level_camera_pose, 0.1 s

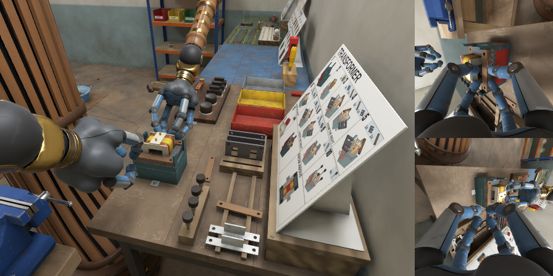R -186 357 420, 17 71 69, 81 -50 31, 21, tips 0 -20 179, 20 0 179, 0 20 179, -20 0 179. L -126 432 640, -24 61 -75, -56 54 63, 33, tips 0 27 179, 28 0 179, 0 -26 178, -28 0 179. Base. Camera 542, 0 58 82, 100 0 0
R454589355517571569581450531021t500500500i500500500m500500500r500500500 L469608410476561425444554563033t500500500i500500500m500500500r500500500 B500500500

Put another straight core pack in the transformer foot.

R455590356517572568583452530022t500499500r501500500 L469607413476561425444554563036t500500499m501497501r501500500
